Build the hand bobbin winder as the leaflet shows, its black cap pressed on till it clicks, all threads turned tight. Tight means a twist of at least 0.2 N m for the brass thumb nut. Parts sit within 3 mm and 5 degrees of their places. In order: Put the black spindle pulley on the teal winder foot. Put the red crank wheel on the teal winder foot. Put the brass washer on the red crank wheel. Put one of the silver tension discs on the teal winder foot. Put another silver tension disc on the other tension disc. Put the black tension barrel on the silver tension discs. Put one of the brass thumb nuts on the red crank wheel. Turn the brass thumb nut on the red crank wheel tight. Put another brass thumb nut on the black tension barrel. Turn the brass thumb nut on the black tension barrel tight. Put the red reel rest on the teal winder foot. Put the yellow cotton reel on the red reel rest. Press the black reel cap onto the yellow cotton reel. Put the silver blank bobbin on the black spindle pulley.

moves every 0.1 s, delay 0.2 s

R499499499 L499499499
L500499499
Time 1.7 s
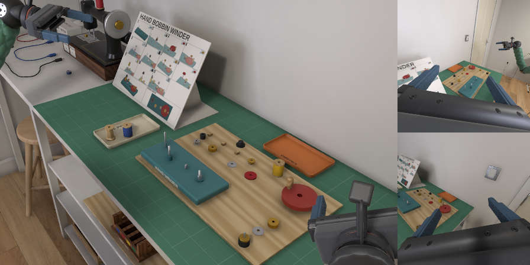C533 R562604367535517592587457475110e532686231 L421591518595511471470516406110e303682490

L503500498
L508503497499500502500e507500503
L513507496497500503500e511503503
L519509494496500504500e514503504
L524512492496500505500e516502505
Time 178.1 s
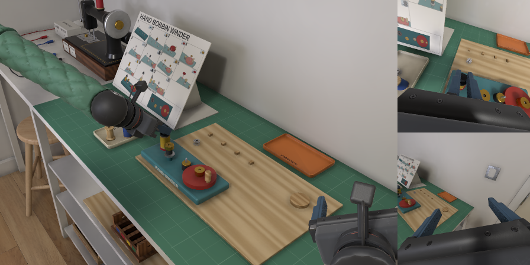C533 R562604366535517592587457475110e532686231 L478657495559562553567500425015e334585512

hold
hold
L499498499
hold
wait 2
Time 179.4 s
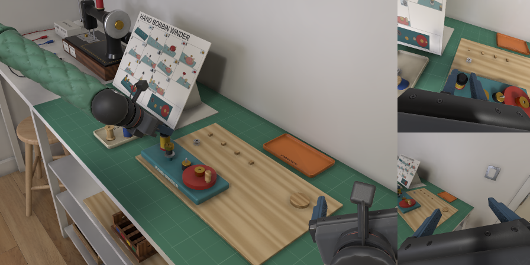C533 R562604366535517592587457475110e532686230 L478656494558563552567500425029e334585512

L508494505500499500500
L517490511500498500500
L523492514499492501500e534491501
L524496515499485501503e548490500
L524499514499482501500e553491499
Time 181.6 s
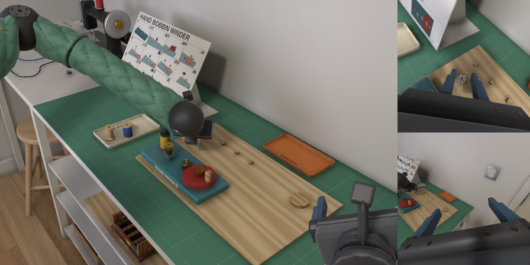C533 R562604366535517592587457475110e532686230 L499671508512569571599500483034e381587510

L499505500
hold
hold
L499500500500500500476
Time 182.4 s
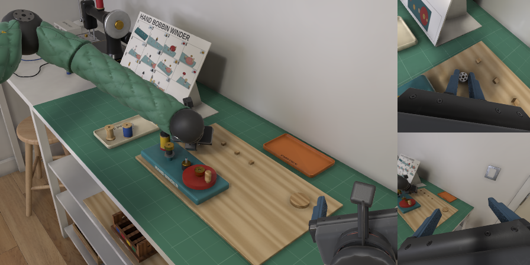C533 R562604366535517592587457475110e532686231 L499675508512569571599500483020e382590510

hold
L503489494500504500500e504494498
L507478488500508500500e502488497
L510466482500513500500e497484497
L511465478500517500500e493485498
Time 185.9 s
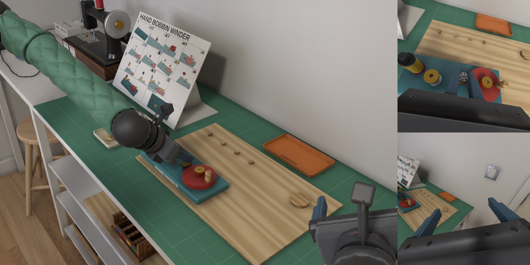C533 R562604366535517592587457475110e532686231 L493663470558569543560500420019e362583512

hold
hold
hold
hold
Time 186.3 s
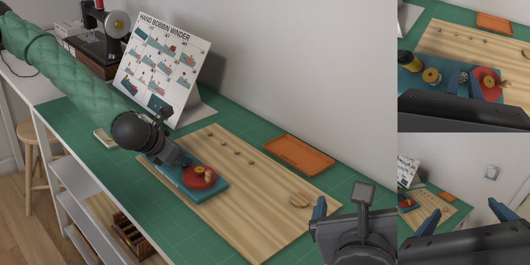C533 R562604366535517592587457475110e532686231 L493664470558569543560500420019e363583512

L499499500500500500513
hold
hold
hold
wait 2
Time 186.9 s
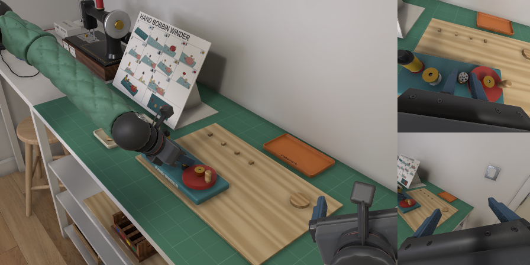C533 R562604366535517592587457475110e532686231 L493665470558569544560500420032e363583512

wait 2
L499488499
L498476499
L496464498e493481495
L493457497501501499500e488477494
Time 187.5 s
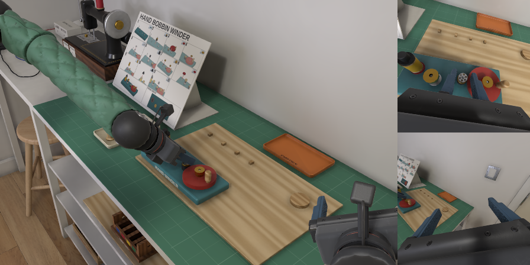C533 R562604366535517592587457475110e532686231 L493662469558569543560500420032e362583512

L488455492502502498500e483480495
L481459487502502497500e480485496
L478469485501502497500e481489496
L479475486501502498500
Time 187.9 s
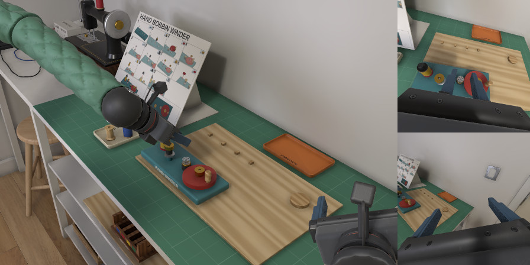C533 R562604366535517592587457475110e532686231 L489645467560567544559500419032e356574509

L483481489501501499500
L487487492501501499500
L492492495
hold
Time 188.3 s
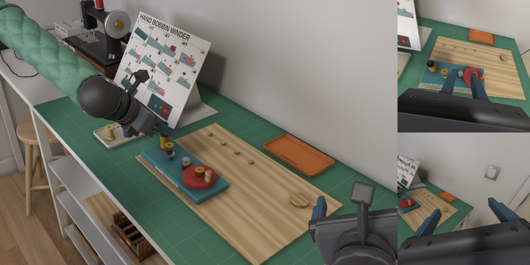C533 R562604366535517592587457475110e532686231 L482635462563565543557500418032e348570508

hold
hold
hold
hold
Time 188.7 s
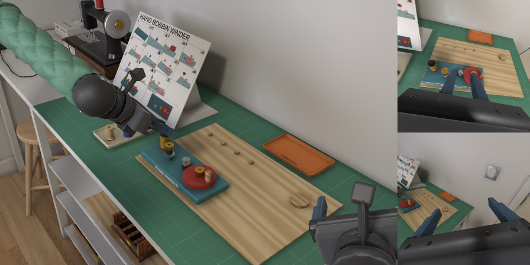C533 R562604366535517592587457475110e532686231 L481634461563564543556500417032e346570508

hold
hold
hold
hold
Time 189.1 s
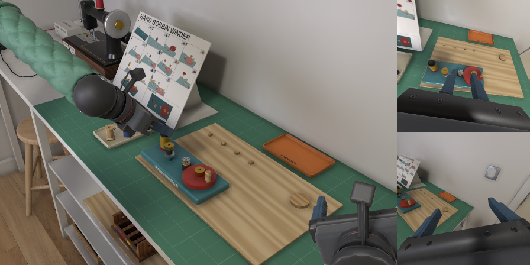C533 R562604366535517592587457475110e532686231 L481634461563564543556500417032e346570508

hold
hold
hold
hold
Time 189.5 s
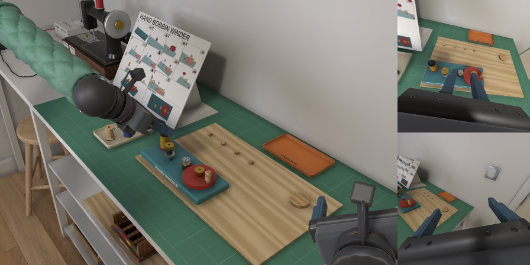C533 R562604366535517592587457475110e532686231 L481634461563564543556500417032e346570508

done
